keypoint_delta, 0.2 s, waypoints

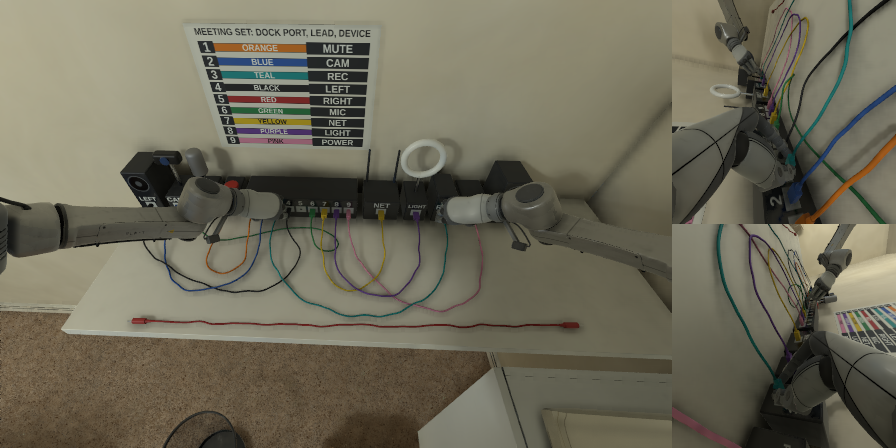R 299 588 564, 0 78 63, -100 -3 3, 4, tips 16 37 134, 17 66 136, 7 49 68, -11 47 60. L -167 590 584, 4 77 64, -100 3 3, 3, tips 16 -37 134, 21 -66 136, 7 -49 67, -11 -47 60. Base. Head 0 47. Camera 634, 0 73 68, 100 0 0

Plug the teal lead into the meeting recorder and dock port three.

R501500504495500500504500499t507535484i507464483m500500500r500500500 L499500504504499502495499502t505473489i500528488m500500500r500500500 B500500500 E500500
